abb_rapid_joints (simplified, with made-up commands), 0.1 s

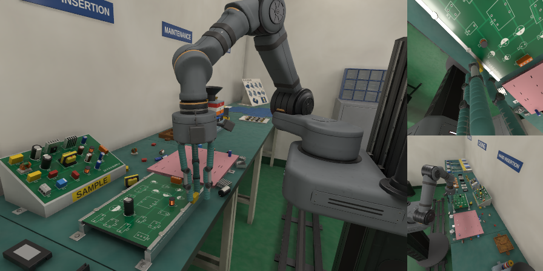R joints 44 -101 31 101 -10 59 -51, 347 206 59, -9 0 -100, 100 -1 -9, 31. Torso joints 661. Base. Camera 152 669 353, 36 -89 -28, -92 -39 5
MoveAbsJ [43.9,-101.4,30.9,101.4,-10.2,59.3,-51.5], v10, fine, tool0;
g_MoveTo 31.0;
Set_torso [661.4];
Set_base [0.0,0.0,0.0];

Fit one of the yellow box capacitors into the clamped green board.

MoveAbsJ [41.9,-99.5,28.0,100.1,-12.2,64.6,-52.4], v150, fine, tool0;
g_MoveTo 28.1;
Set_base [0.0,-0.1,0.0];
